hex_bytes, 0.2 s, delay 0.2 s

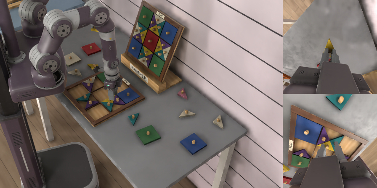R -128 1310 1353, 0 100 0, -30 0 -95, 32. L -276 1312 1970, 0 100 0, 98 0 -17, 13. Base. Camera 1389, 1 69 72, 100 -1 0

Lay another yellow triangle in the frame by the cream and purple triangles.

9088B77FD807805753A9E5DC8F580580A7FB99DFFF800800800
